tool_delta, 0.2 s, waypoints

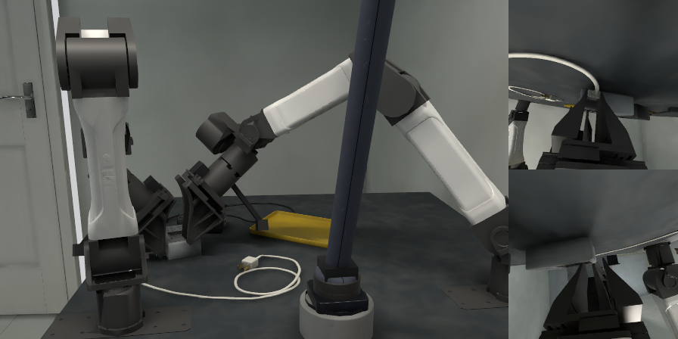R -128 320 845, -72 63 -29, 38 1 -92, 31. L -190 346 839, 60 76 25, -38 0 92, 19. Camera 363, 0 22 98, 100 2 0

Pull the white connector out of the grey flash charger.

R503501501500501500500 L500500500500500500495
